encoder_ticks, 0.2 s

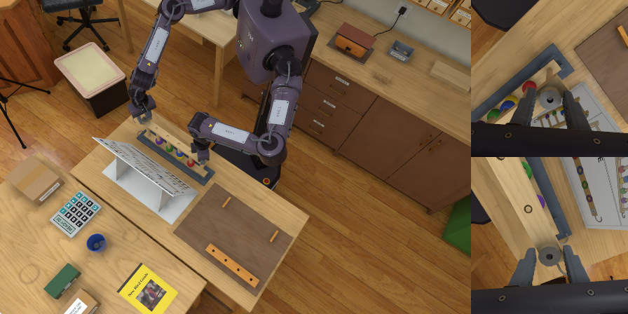R joints 94 -2 -129 55 -58 25 -129, 584 -28 1025, 0 0 -100, 98 22 0, 37. L joints 79 58 -99 111 -75 -12 130, 409 246 1025, 0 0 -100, 21 98 0, 37. Torso joints 923. Base. Camera 641 887 2326, -25 -40 -88, -92 38 9
3119,2021,580,2678,1388,2327,578,37,2948,2707,921,3312,1199,1908,3526,37,923,0,0,2048

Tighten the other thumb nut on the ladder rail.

3149,2002,510,2702,1453,2374,363,37,2920,2709,955,3308,1185,1900,3796,37,923,0,0,2048
